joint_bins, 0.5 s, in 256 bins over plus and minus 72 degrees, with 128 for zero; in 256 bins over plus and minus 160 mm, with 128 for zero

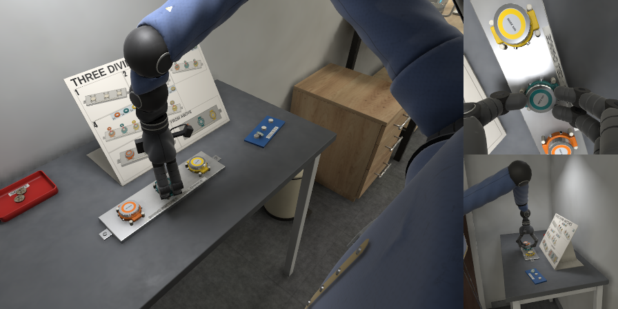R joints 118 22 -117 120 -64 14 28, 628 -33 915, 1 0 -100, -92 39 -1, 37, tips 0 -31 159, 15 28 161, -15 28 160. Torso joints 608. Base. Camera 109 281 1511, 51 -56 -65, -74 -68 0

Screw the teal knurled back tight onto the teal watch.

123 130 134 127 122 127 217 37 128 128 128 128 128 128 128 128 128 128 128 128 128
